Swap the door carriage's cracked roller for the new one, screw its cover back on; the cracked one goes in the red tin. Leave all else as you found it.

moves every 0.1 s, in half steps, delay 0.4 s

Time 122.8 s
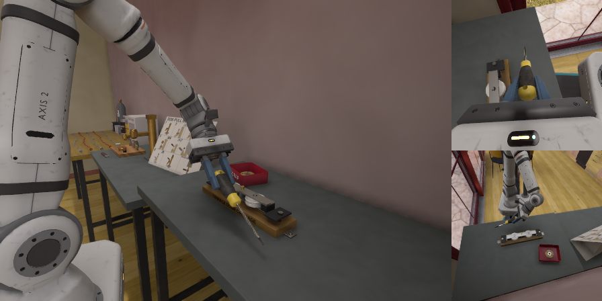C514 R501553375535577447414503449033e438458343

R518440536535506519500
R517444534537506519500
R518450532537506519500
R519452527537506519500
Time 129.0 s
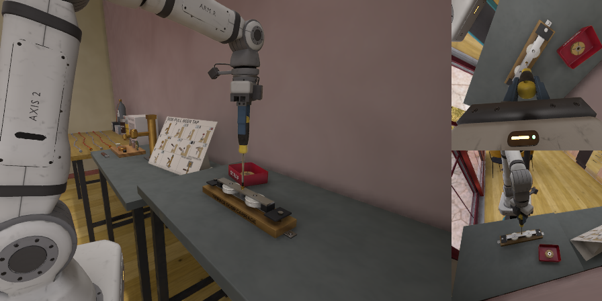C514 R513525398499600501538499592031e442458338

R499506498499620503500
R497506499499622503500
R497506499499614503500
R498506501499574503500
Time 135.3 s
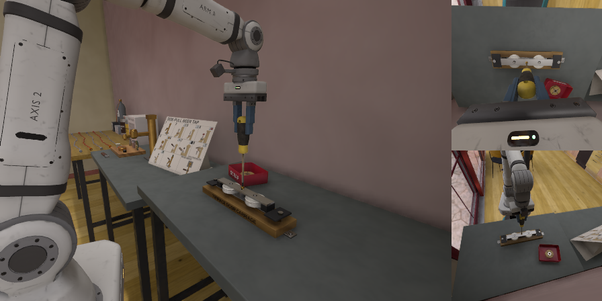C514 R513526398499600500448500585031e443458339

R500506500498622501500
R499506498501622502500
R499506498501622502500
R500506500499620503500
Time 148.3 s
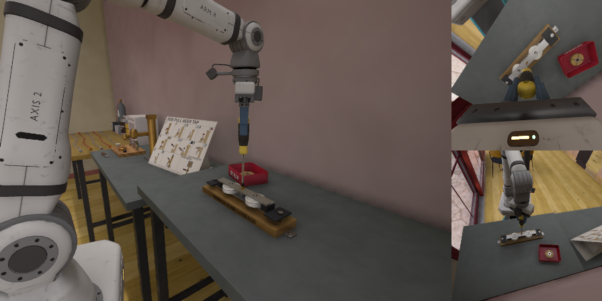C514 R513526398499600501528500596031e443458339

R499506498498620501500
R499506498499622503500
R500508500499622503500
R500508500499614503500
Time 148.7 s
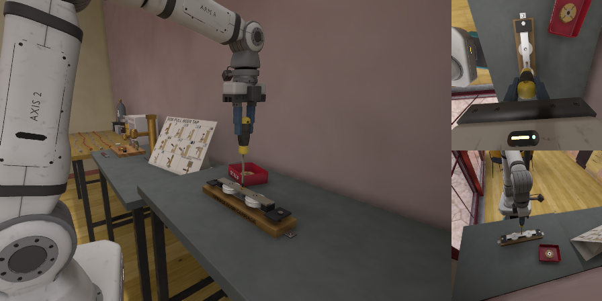C514 R513526398500600501590500543031e443458339

R500508500498574501500
R500506500498532501500
hold
hold
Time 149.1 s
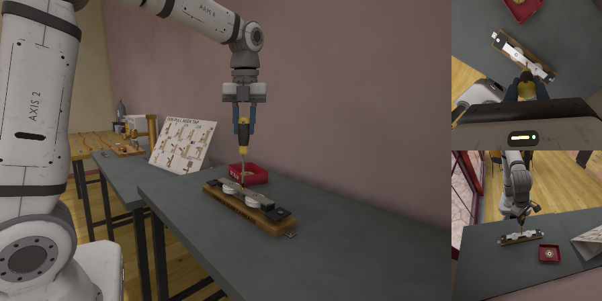C514 R514526398500600501592500462031e442458338

R499498498
R500492500498492501500
R500490500498454501500
R498494501500410500500
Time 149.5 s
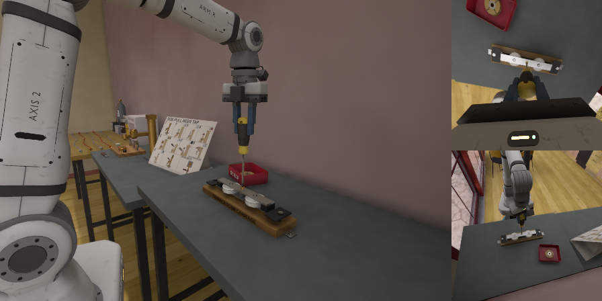C514 R514526398501600501581500442031e442458338

R498498501500386500500
R499498498500382500500
R500498500500382500500
R500500500500380500500
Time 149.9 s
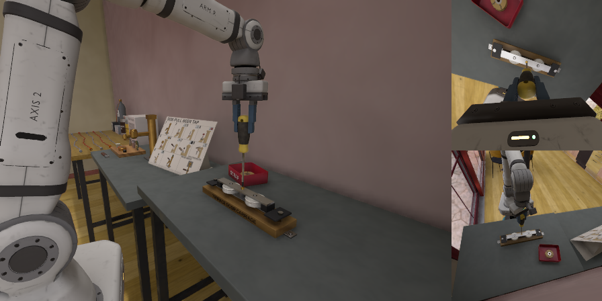C514 R514525398500600500595500469031e442458339

R500500500500380500500
R499500498500380500500
R499500498500380500500
R500500500500380500500
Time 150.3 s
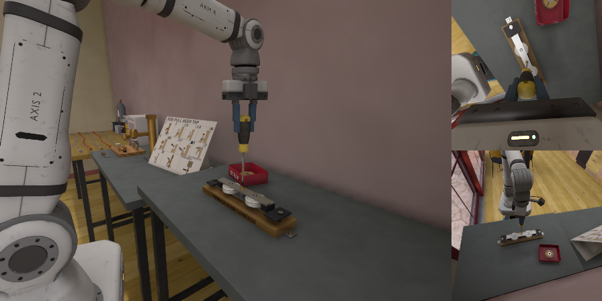C514 R514525398500600500587500549031e443458339

R500500500500380500500
R500500500500382500500
R500500500499382498500
R500500500499380498500
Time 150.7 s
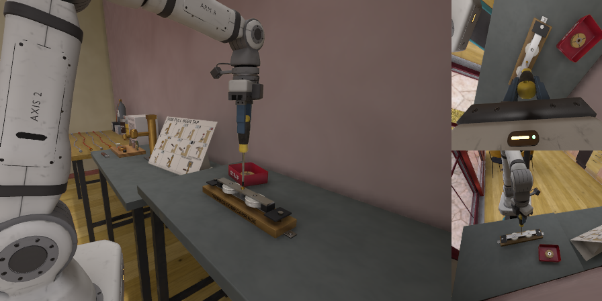C514 R513525398499600500521500598031e443458339

R500500500500380500500
R500498500500380500500
R500498500500380500500
R500498500499380498500
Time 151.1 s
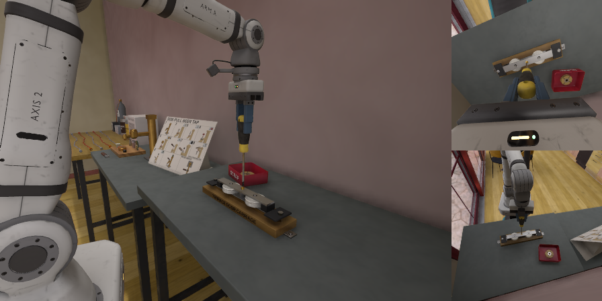C514 R514525398500600499442500582031e443458339

R500500500499380498500
R500500500500380500500
R500500500500380500500
R500500500500384500500
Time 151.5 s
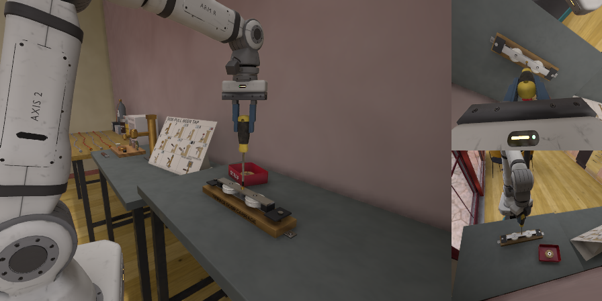C514 R514525398500600499401500511031e443458339

R500500500499394498500
R500498500499412498500
R500498500500446500500
hold
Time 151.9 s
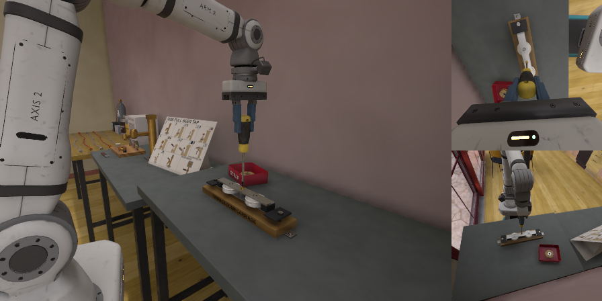C514 R514525398500600500419500442031e443458339

R499500498500496500500
hold
R500500500
R500504500
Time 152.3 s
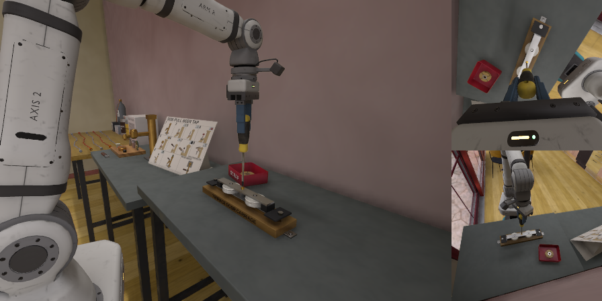C514 R514525398501600500458500409031e442458339

R500512500
R500514500500518500500
R500508500500550500500
R500508500501582502500
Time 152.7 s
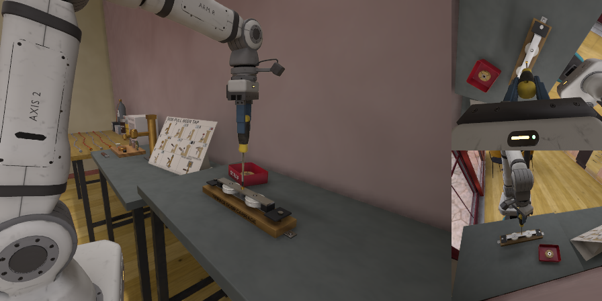C514 R514525398501600500458500409031e442458339

R500506500501606502500
R500506500500616500500
R500506500500620500500
R500506500500620500500
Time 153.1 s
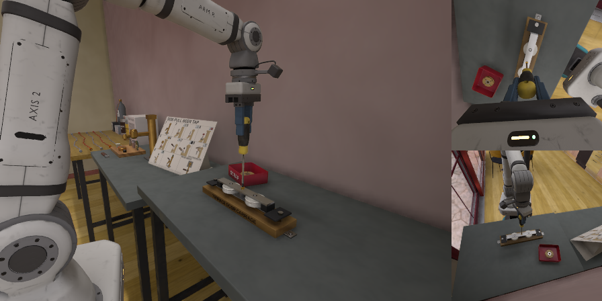C514 R514526398501600500440501420031e442458339

R502506499501622502500
R502506499501622502500
R502506499498622501500
R500506500498620501500
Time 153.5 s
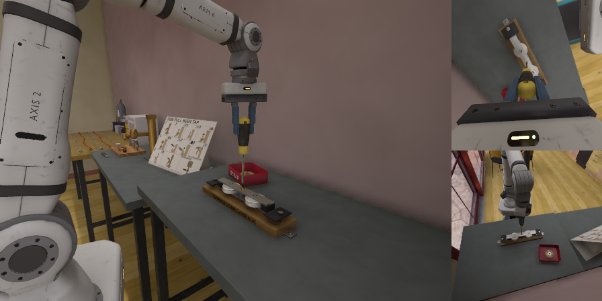C514 R513526397501600499401501488031e442458339

R500506500498620501500
R500506500498620501500
R500506500498622501500
R502506499498622501500
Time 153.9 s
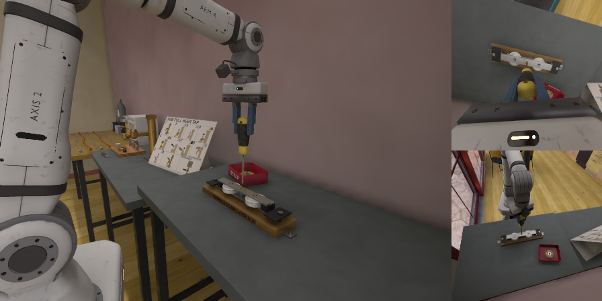C514 R513526398500600500432500573031e443458339

R502506499498622501500
R502506499498620501500
R499506498498620501500
R499506498498620501500
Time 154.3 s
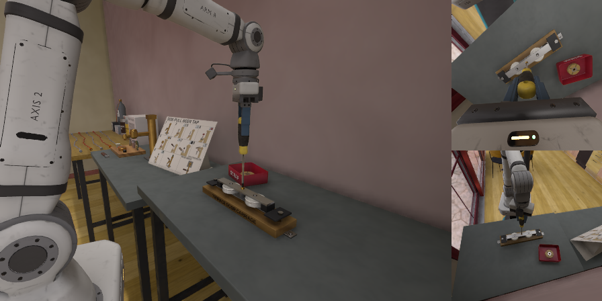C514 R513526398499600500509500600031e443458339

R499506498498622501500
R500506500499622503500
R500506500499620503500
R500506500499620503500
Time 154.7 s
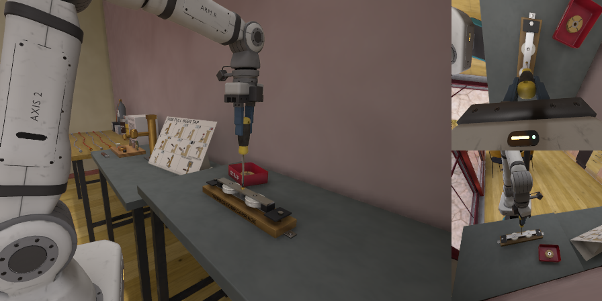C514 R513526398500600501580500561031e443458339

R500506500498622501500
R499506498498596501500
R499506498500552500500
hold
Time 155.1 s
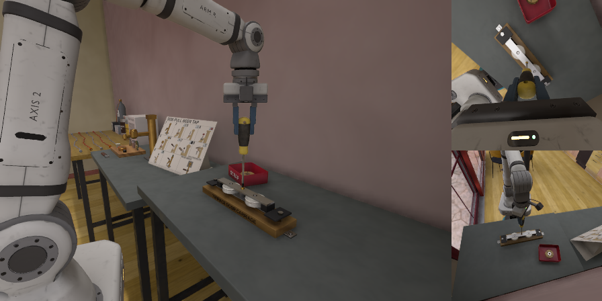C514 R514526398500600501600500492031e443458339

hold
hold
R500498500
R500490500498492501500
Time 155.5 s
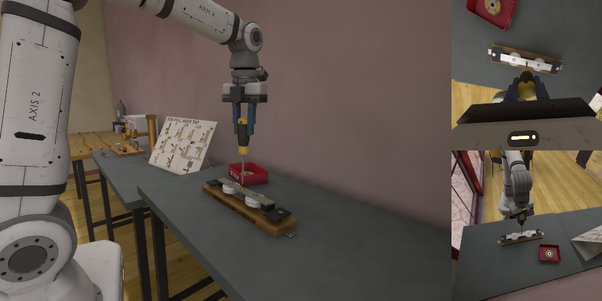C514 R513526398501600501581500441031e442458338

R500490500498454501500
R500494500500410500500
R500498500500386500500
R500500500500382500500
R500500500500382500500
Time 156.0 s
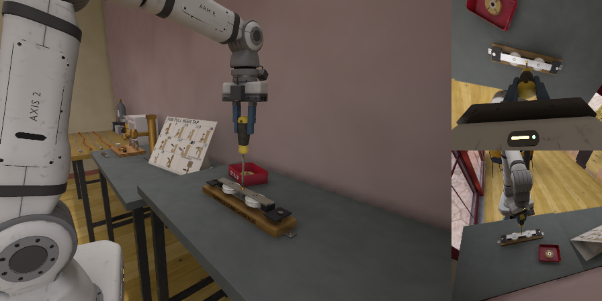C514 R514525398500600501587500451031e442458338

R500500500500380500500
R499498498500380500500
R499500498500380500500
R500500500500380500500
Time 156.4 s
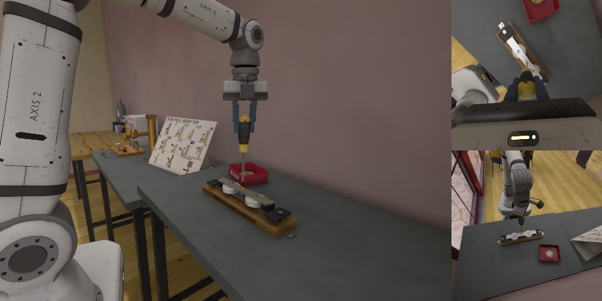C514 R514525398500600501596500529031e443458339

R500500500500380500500
R500500500500380500500
R500500500500382500500
R500500500499382498500
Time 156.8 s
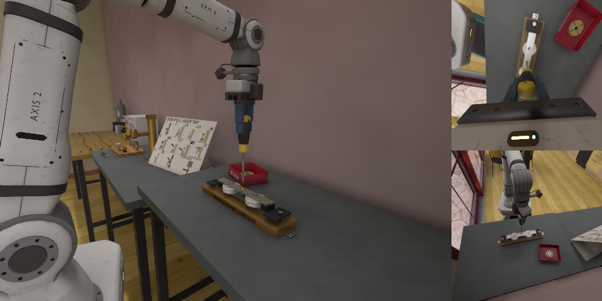C514 R514525398499600500542500591031e443458339

R500500500499380498500
R499498498500380500500
R500498500500380500500
R500500500500380500500
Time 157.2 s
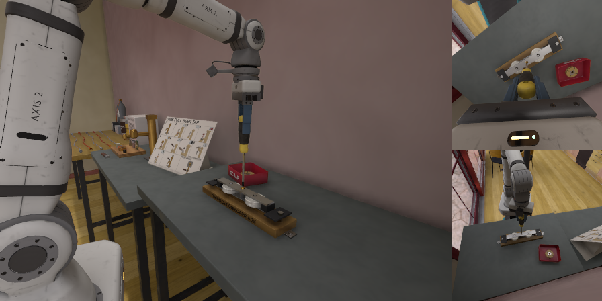C514 R514525398499600500461500592031e443458339

R498500501499380498500
R500500500499380498500
R500498500500380500500
R500500500500380500500
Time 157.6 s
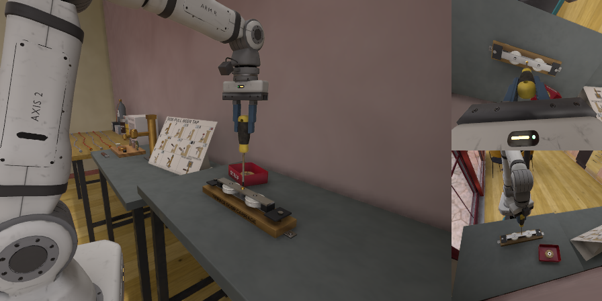C514 R514525398500600499405500532031e443458339

R500500500500384500500
R500500500500394500500
R500498500500412500500
R500500500500446500500
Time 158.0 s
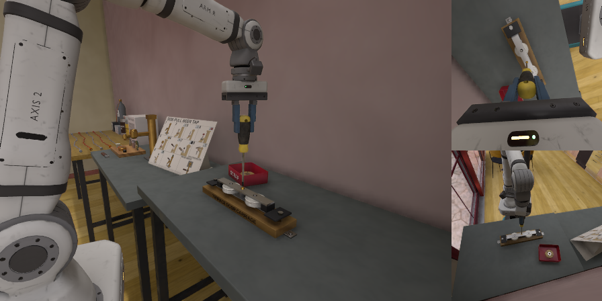C514 R514525398500600499413500451031e442458339

hold
hold
hold
R500506500
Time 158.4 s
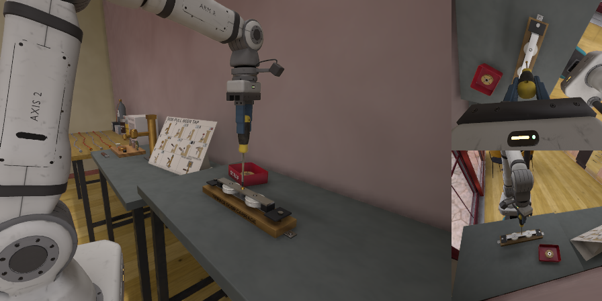C514 R514525398500600500456500410031e442458339

R500512500502504499500
R500512500502532499500
R500506500500564500500
R500506500500594500500
R500506500500612500500
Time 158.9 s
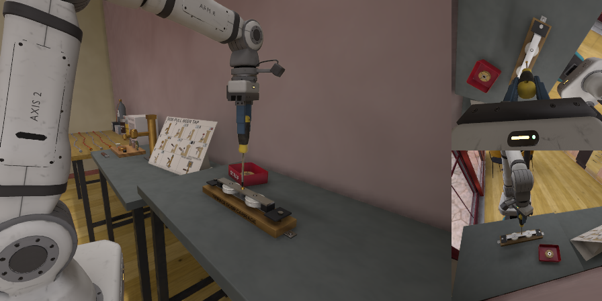C514 R514526398501600500457500410031e442458339

R500506500500620500500
R502506499501620502500
R502506499501620502500
R502506499500622500500
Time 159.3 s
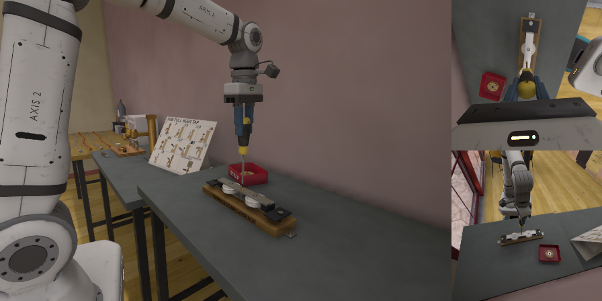C514 R513526398501600500420501440031e442458338

R500506500498622501500
R500506500498620501500
R500506500500620500500
R500506500498622501500
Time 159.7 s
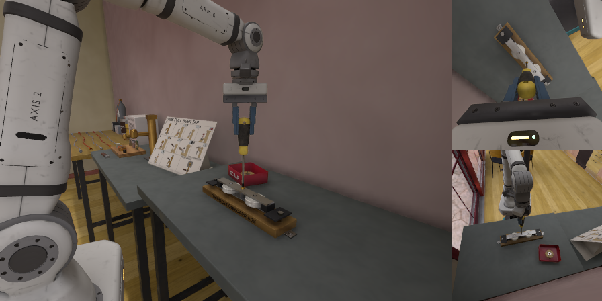C514 R513526397500600500402500519031e443458339

R502506499498622501500
R502506499498622501500
R501506497500620500500
R500506500498620501500
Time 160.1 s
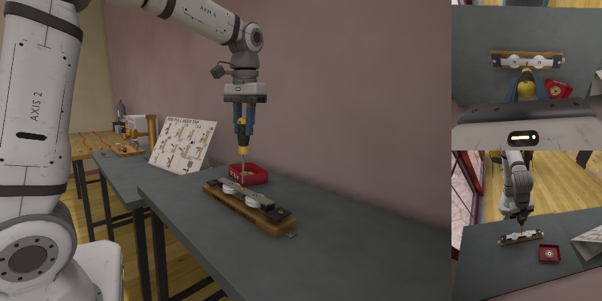C514 R513526398500600500448500585031e443458339

R500506500498622501500
R500506500498622501500
R501506497499620503500
R501506497499620503500
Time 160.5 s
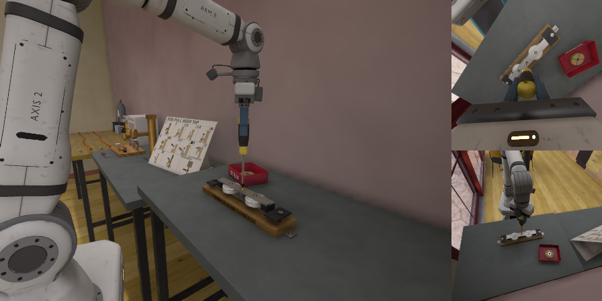C514 R513527398499600501529500596031e443458339

R500506500499622503500
R500506500498622501500
R500506500498620501500
R500506500499612503500
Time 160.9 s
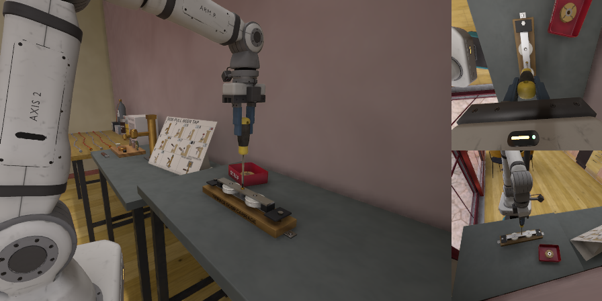C514 R514527398499600501590500543031e443458339

R499506498500574500500
R499506498500532500500
hold
hold
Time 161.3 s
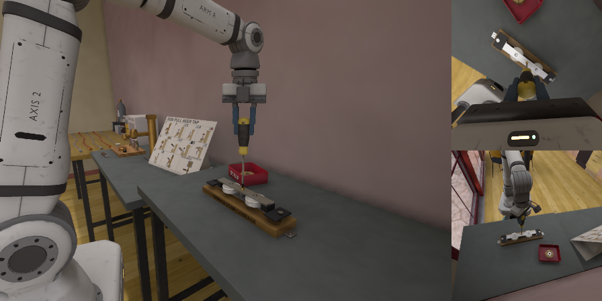C514 R514527398500600501592500462031e443458339

R500498500
R500490500498494501500
R500488500498454501500
R500492500500410500500
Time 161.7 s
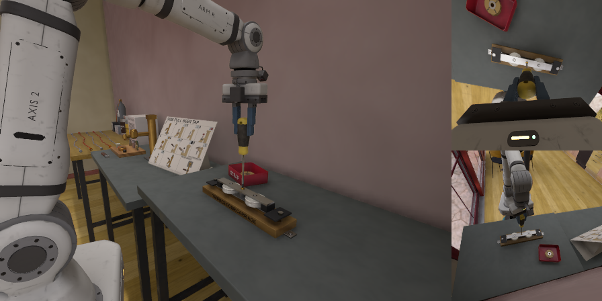C514 R514527398501600502581500442031e442458338

R500498500500386500500
R500500500500382500500
R500500500500382500500
R500500500500380500500
